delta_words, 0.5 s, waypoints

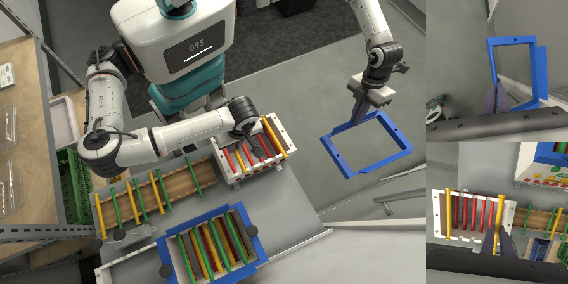R 40 689 253, -3 100 5, -92 -1 -39, 12. L 498 735 368, 13 94 -31, 36 -34 -87, 5. Base. Camera 912, -4 93 37, 100 4 0

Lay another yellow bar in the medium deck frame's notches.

R right 104 down 20 away 48 tipaway 1 close 12 L up 2 tipnear 1 close 5 B500500500
